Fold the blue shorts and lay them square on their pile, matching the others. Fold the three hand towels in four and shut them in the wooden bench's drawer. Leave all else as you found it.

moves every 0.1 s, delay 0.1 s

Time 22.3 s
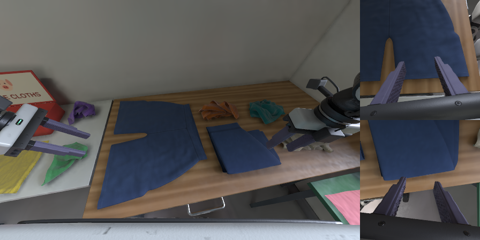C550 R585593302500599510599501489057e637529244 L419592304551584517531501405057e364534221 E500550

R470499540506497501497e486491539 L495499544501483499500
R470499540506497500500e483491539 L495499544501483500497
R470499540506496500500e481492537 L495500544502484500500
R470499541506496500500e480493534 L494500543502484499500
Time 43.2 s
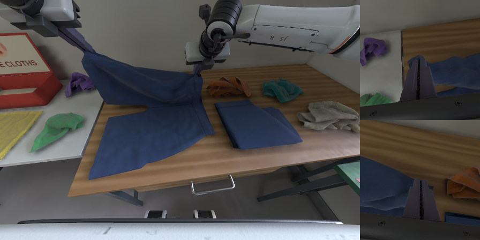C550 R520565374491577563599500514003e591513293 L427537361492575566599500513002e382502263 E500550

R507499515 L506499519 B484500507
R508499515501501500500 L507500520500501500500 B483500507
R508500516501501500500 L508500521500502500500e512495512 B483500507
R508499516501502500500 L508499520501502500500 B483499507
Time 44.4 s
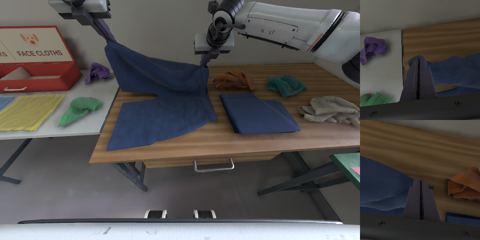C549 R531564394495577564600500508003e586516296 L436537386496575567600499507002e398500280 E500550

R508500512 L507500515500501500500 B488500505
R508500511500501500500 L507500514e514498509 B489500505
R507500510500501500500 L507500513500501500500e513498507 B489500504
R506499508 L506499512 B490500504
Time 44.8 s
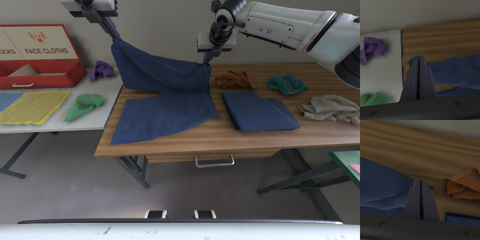C550 R534564398496577564600500506003e583517297 L440537392497575566600499505002e404500284 E500550

R506499507500501500500 L505500510501501500500 B491500504
R505500507 L505500509 B493500503
R505500505500501500500 L504500507 B494500502
R505500504 L505499507500501501500 B495500502
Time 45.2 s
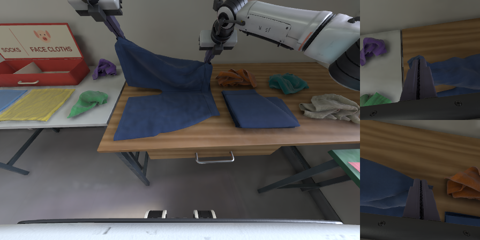C549 R536564401497577564600500504003e582518297 L442537396498574567600499504002e408501287 E500550

R504500503 L504499505 B496500502
R502500502 L502500503
R502500501500501500500 L501500502 B499500501
R502500500 L502500501
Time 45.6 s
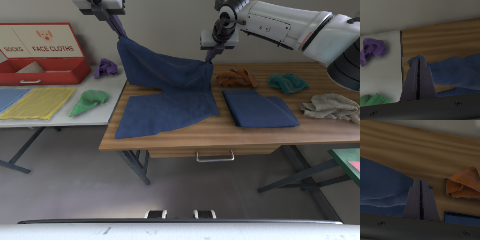C550 R538564402497577564600500504003e582518297 L443536398498574567600500503002e410501288 E500550

R502500499 L502500500
hold
hold
hold
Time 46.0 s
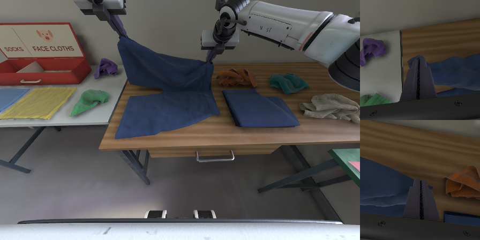C550 R538564402498577564600500503003e582518297 L443537398498574567600500503002e410501288 E500550

hold
hold
hold
hold
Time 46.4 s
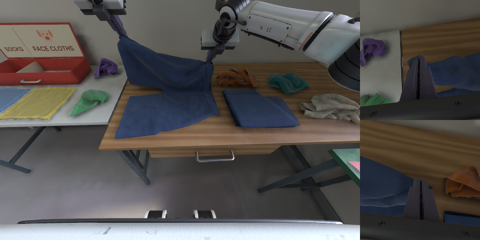C550 R538564402498577564600500503003e582518297 L443537398498574567600500503002e410501288 E500550

hold
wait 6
R500502497 L500504495
R500504493501500500500 L500509489501500500500
R501506490502500500500 L500512483
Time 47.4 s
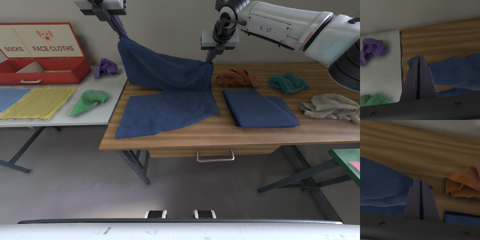C550 R538565401498577564600500503003e584518297 L443538397498574567600500503002e407501287 E500550

R501508488 L501515479501500500500
R502509487501500500500 L501517478501500500500
R501509486502500500500 L500518478
R501508486 L500517478501500500500
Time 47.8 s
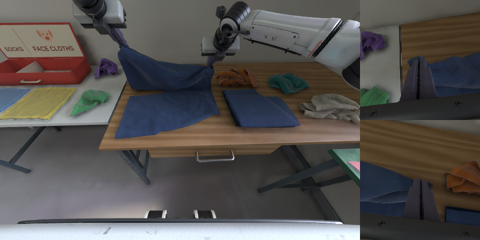C550 R539568396498575566600500503003e591519295 L444545388498573569600500504002e399503282 E500550

R501508487501500500500 L501517477e484502488
R502509487501500500500 L501517477501500500500e486501488
R501510486502500500500 L500517478e486503489
R501509487 L500518479501500500500e487505490
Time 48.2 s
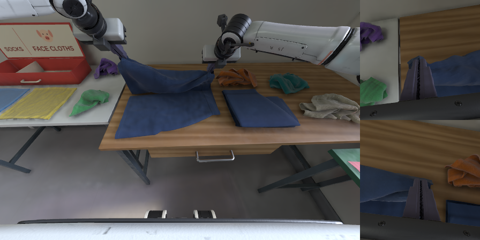C549 R539572390498573568600500503003e596520293 L444552378497571570600500503002e392504277 E500550

R501509487501500500500 L500518478501500500500
R502509487502500500500 L500518478501500500500
R501509487502500500500 L501518479501500500500
R501510487502500500500 L501518479
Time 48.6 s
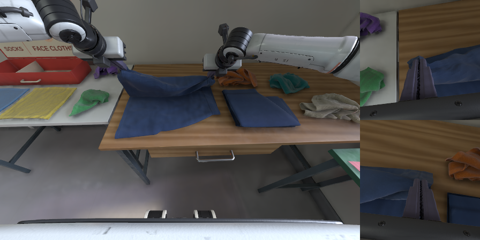C549 R539576384498571570600500503003e600521291 L444560369498570572600500503002e387507273 E500550

R501510487 L500519479501500500500
R501510488501500500500 L500519479
R500510488502500500500 L501519479501500500500
R501511487 L500518479501500500500e493506494
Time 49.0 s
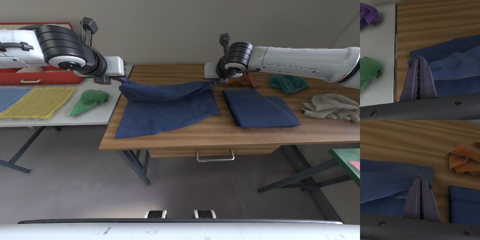C549 R540580379498570572600500503003e604523289 L444568359498568573600500503002e383511270 E500550

R501511487502500500500 L500519479501500500500e493506494
R500511488502500500500 L501519480501500500500
R500512488502500500500 L500520480502500501500
R501512488502500500500 L500520480
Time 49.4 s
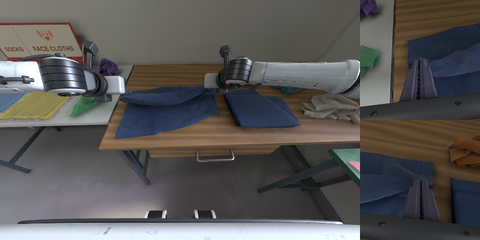C549 R540586373498567574600500503003e606526287 L444576350498567574600500503002e380515268 E500550

R501511488502500500500 L501519480501500500500
R501511489 L500520480501500500500
R501511489502500500500 L500520480
R500512489 L500520480501500500500e496509498
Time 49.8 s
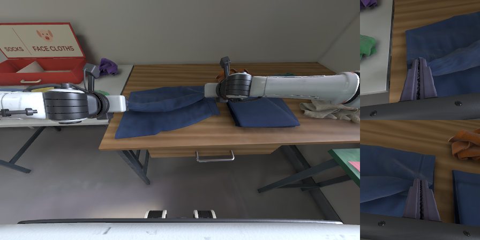C550 R540590368497565576600500503003e609530286 L444585342497565576600500503002e378520267 E500550

R501512488 L500520480e497508499
R501512489 L500521481
R501512489 L500520482
R501510492 L500517485e497518498
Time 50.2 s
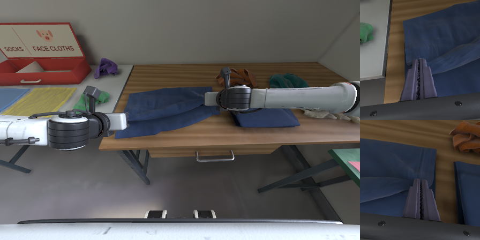C549 R541597363497564576600500503003e610533285 L444595332497564576600500503002e377525267 E500550

R501506495 L500511490
R500503497 L499505495
hold
L500501499
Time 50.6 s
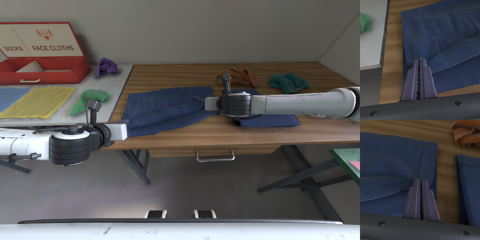C550 R541597361497564577600500503003e610533285 L444597330497564576600500503002e376528266 E500550

hold
hold
hold
hold
R500499500e499496501 L500499500e499501499
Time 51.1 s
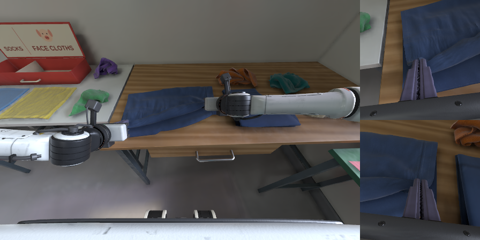C549 R541597361497564576600500503003e610533285 L444598329497565576600500503002e376528266 E500550

R500495500e499492501 L500495500e498496499
R500487500e499486500 L500487500e500488500
R500479500e500480500 L500479500e499479500
R500476500e500477500 L500476499e499476499
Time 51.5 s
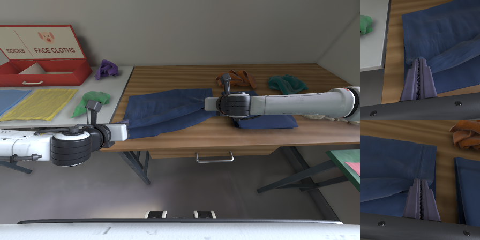C550 R541598361497564576600500503003e610533285 L444598330497565576600500503002e376529266 E500550

R500476499e500478500 L500476499e498478498
R500479500e500480500 L500479500e499481499
R501484500e500484500 L500484500e499484500
R501492500e499490501 L500492500e500488502
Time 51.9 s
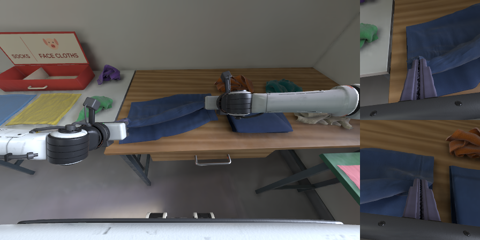C550 R541597361497565576600500503003e610533285 L444597329497565576600500503002e376529265 E500550

Le501495502
L500501500
hold
R500499500
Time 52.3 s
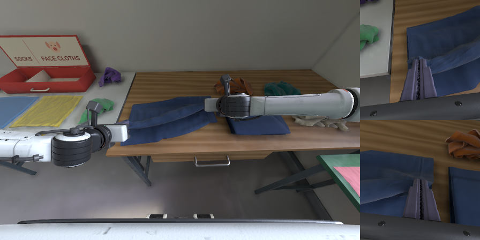C550 R541598361497564576600500503003e610533285 L444598329497565576600500503002e376530266 E500550

hold
R502502494 L498498495496500500500
R504506486501501500500 L495497487490500499500
R504505486 L496496487490500499500
hold
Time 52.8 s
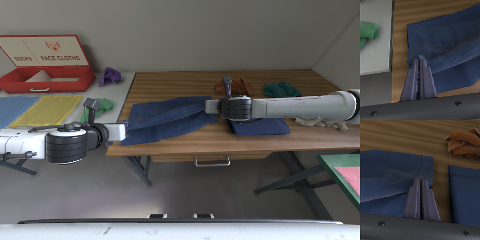C549 R542600357498564577600500503003e612535284 L443597326498572569600499503002e374527262 E500550

L499500499
R501500501
hold
R501500500
L500500500
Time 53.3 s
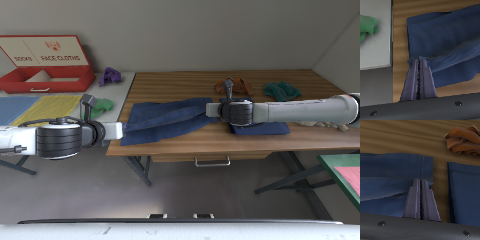C550 R542600357498564577600500503003e612535283 L443597325498573569600499503002e374527262 E500550

R501501500
hold
R501500500
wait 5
R500503501499500500500 L500505500
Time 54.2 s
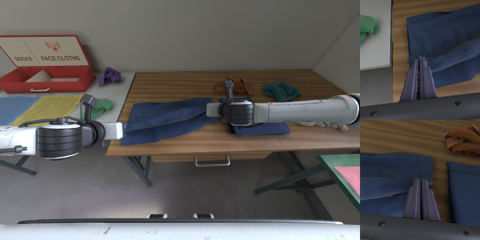C549 R542600357498564577600500503003e612535283 L443597325498573569600499503002e374527262 E500550

R500508501 L500510501501500501500
R499513501499500500500 L500516501503500501500
R499516501498500500500 L501519500504500500500e502510506
R499516502 L501520500504501500500e503511506
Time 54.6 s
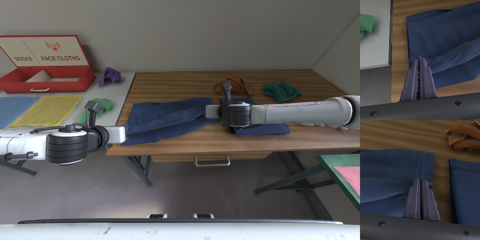C549 R542605357498566575600500503003e611537284 L443604326498570571600500503002e375530265 E500550

R499516502498500500500e498504502 L501520501503501500500e503516504
R499517502 L501521501503500500500e501520502
R499516502498500500500 L500520501504500500500
R499513501 L500515501503500500500
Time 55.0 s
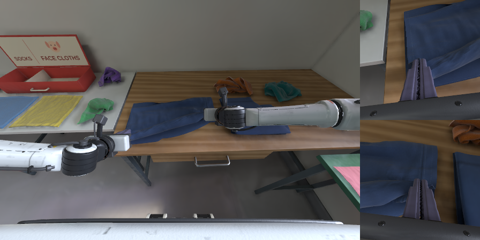C550 R542612358498567574600500503003e609539285 L443612326498566575600500503002e377538266 E500550

R500509500499500500500 L501510501502500500500
R500504500 L501506500
L500502500
hold
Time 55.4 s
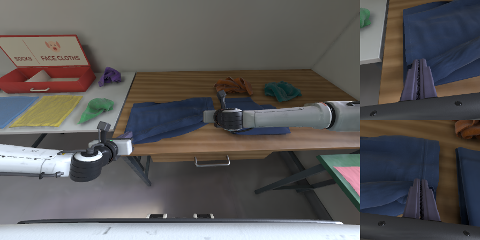C549 R541615358498568573600500503003e609540285 L444615326498565576600500503002e377540267 E500550

hold
hold
hold
R499500500
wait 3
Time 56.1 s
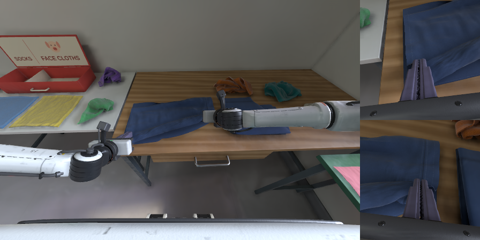C549 R541615358498568573600500503003e608540286 L444615326498565576600500503002e377540267 E500550

R500500500500500500533 L500500500500500500534
hold
hold
hold
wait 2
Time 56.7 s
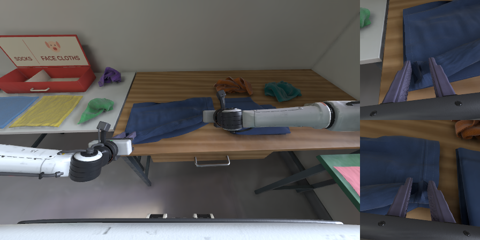C549 R541614358498568573600500503036e608540286 L444615326498565576600500503036e377540267 E500550

hold
hold
R501496495496499500500 L497496498496500500500
R503491490493499499505 L495492497491500500504
R506486485489500499500 L492488495487500500500
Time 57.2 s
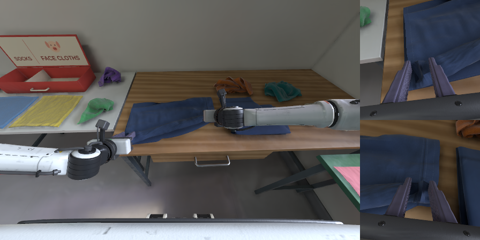C550 R542613356498572570600500504036e610538285 L442614326498569572600500503036e376537265 E500550

R510485481486500499507 L490485493484500500507
R516482478485500499500 L487482493484500499500
R522480476484500500500 L485480493485500499500
R526479476484500500500 L484481494487500500500
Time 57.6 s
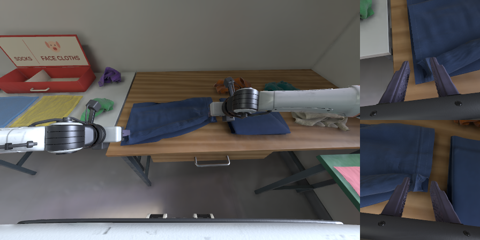C549 R549605347498585553600500504043e615528280 L437606323499584555600500503043e372528257 E500550

R528480477485500499504 L484482495488499500504
R529482478486500499500 L484483496488499500500e496488490
R530482479486500499500 L484483495488500499500
R530481478486500499500 L483483495489500500500
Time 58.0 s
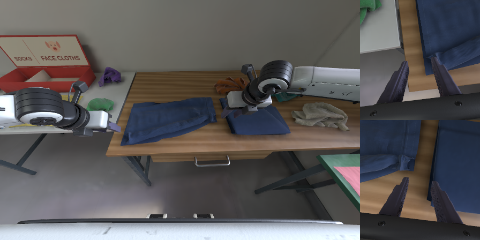C549 R561596337499594533600500504047e623523272 L430598321499592539600500503047e370524252 E500550

R528481479487501499504 L484484496490500500503
R523485483490501500500 L488487497491500500500
R516491488492500500500 L492491497494500500500
R508495494 L496495498497500500500
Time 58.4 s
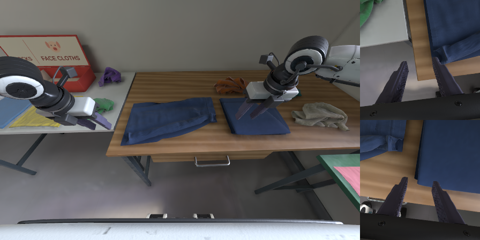C549 R571590330498598518600501504051e626521266 L424592320499596527600500502050e369522251 E500550

hold
hold
hold
hold
R493502503500499499505 L504502502499499500506
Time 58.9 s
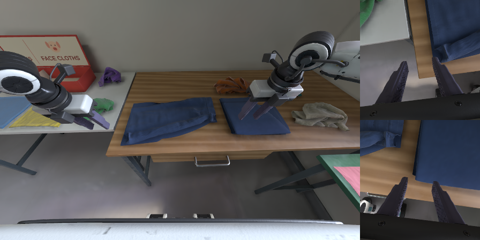C549 R571589329499598517600500504051e626521266 L424592319499596526600500503050e369522251 E500550

R485504507500498499515 L510504504499497500516
R477506510500497500500 L515506507499496500500
R471507512500496500525e481495522 L517506508499496500525
R469506513500496500500 L519506508499496500500e513491523
